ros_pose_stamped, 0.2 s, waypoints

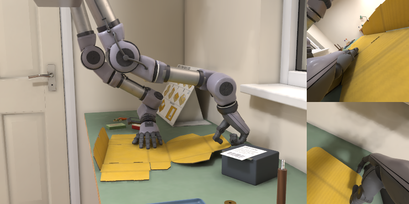R 513 -205 839, -28 23 -93, 95 -7 -30, 21, tips 15 19 108, 23 66 108, 5 43 74, -11 40 66, -27 38 59. L 289 50 753, -5 -34 -94, 20 92 -34, 30, tips 56 -104 74, 30 -144 97, 5 -154 101, -20 -144 98, -44 -122 85. Base. Camera 3 -1272 1180, 23 96 -16, 97 -24 -1
right_pose: {position: {x: 0.5133, y: -0.2048, z: 0.8393}, orientation: {x: -0.732, y: -0.656, z: 0.029, w: 0.182}}
right_gripper: {position: 0.0215}
right_thumb: {thumb_x: 0.0153, thumb_y: 0.0185, thumb_z: 0.1084}
right_index: {index_x: 0.0227, index_y: 0.0665, index_z: 0.1083}
right_middle: {middle_x: 0.0050, middle_y: 0.0435, middle_z: 0.0743}
right_ring: {ring_x: -0.0113, ring_y: 0.0400, ring_z: 0.0662}
right_little: {little_x: -0.0271, little_y: 0.0377, little_z: 0.0595}
left_pose: {position: {x: 0.2892, y: 0.0503, z: 0.7531}, orientation: {x: -0.105, y: -0.979, z: 0.175, w: 0.007}}
left_gripper: {position: 0.0297}
left_thumb: {thumb_x: 0.0557, thumb_y: -0.1042, thumb_z: 0.0740}
left_index: {index_x: 0.0303, index_y: -0.1436, index_z: 0.0965}
left_middle: {middle_x: 0.0050, middle_y: -0.1541, middle_z: 0.1010}
left_ring: {ring_x: -0.0200, ring_y: -0.1440, ring_z: 0.0975}
left_little: {little_x: -0.0443, little_y: -0.1220, little_z: 0.0848}
base: {forward: 0.0000, left: 0.0000, turn_left: 0.000}

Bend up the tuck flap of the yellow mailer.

right_pose: {position: {x: 0.5125, y: -0.2044, z: 0.8147}, orientation: {x: -0.715, y: -0.664, z: 0.064, w: 0.209}}
right_gripper: {position: 0.0234}
right_thumb: {thumb_x: 0.0148, thumb_y: 0.0182, thumb_z: 0.1085}
right_index: {index_x: 0.0227, index_y: 0.0725, index_z: 0.1093}
right_middle: {middle_x: 0.0050, middle_y: 0.0432, middle_z: 0.0746}
right_ring: {ring_x: -0.0113, ring_y: 0.0407, ring_z: 0.0663}
right_little: {little_x: -0.0269, little_y: 0.0377, little_z: 0.0588}
left_pose: {position: {x: 0.2870, y: 0.0653, z: 0.7340}, orientation: {x: -0.099, y: -0.989, z: 0.113, w: 0.010}}
left_gripper: {position: 0.0148}
left_thumb: {thumb_x: 0.0557, thumb_y: -0.1045, thumb_z: 0.0741}
left_index: {index_x: 0.0273, index_y: -0.1184, index_z: 0.1166}
left_middle: {middle_x: 0.0050, middle_y: -0.1244, middle_z: 0.1237}
left_ring: {ring_x: -0.0180, ring_y: -0.1300, ring_z: 0.1097}
left_little: {little_x: -0.0438, little_y: -0.1223, little_z: 0.0846}
base: {forward: 0.0003, left: -0.0001, turn_left: 0.000}
